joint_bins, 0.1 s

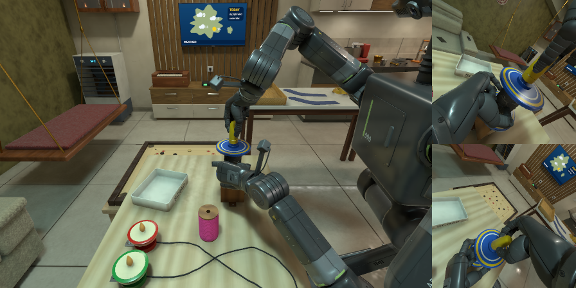R joints 129 5 -114 92 -78 100 -42, 460 -41 252, 0 0 -100, 46 -89 0, 20, tips 15 30 124, 24 65 125, 6 64 124, -9 40 61, -21 40 55. L joints 26 23 -33 116 45 -47 67, 461 -33 137, -3 -93 -37, -100 3 0, 27, tips 16 -18 107, 16 -76 108, 6 -45 62, -10 -43 56, -22 -42 51. Torso joints 263. Base. Camera 422 574 537, 13 -87 -47, -99 -15 0

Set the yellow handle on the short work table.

128 141 132 144 111 111 98 13 128 128 128 128 128 128 128 128 128 128 128 127 128 128 128 128 128 128 128 128 128 128 33 128 128 128 128 128 128 128 128 128 128 128 128 128 128 128 128 128 128 128
